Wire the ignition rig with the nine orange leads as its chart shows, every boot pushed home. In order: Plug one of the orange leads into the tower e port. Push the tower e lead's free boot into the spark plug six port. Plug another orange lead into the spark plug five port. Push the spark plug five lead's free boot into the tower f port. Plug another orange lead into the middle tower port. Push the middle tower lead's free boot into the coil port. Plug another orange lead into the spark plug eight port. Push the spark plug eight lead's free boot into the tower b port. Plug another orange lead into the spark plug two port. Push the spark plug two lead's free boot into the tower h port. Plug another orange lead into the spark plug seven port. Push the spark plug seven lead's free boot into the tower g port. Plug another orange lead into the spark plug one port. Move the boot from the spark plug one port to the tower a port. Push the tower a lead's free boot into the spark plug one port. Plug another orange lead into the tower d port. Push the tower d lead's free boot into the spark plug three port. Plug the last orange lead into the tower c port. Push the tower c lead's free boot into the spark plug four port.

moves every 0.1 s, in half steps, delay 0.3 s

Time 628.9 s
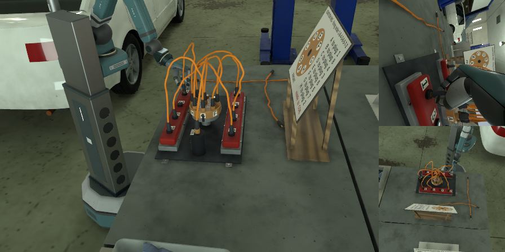C533 R484682608508583445600492503002t511534624i516558625m506544564e418559653

R497514500t508530488i505471486
R497512500t508529488
R496514499
R496516499i505471486
R496518499
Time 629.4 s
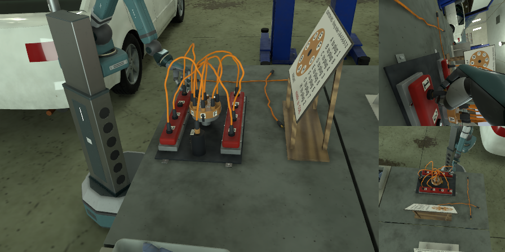C533 R484683608508583445600492503002t510535624i516558626m506545563e419560653

R496518499
Rt510527489
hold
hold
R497510500
